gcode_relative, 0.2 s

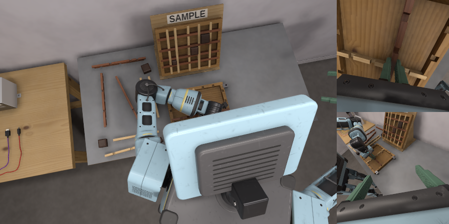R 531 -314 349, 5 82 -58, 100 -9 -3, 110. L 341 96 37, 12 8 -99, -86 -49 -14, 11. Base. Camera 59 201 1113, 21 7 -98, 32 -95 0

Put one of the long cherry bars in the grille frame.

T2 G91 G1 X-0.7 Y-1.6 Z-3.7 A0.0 B0.0 C0.0 S0.0
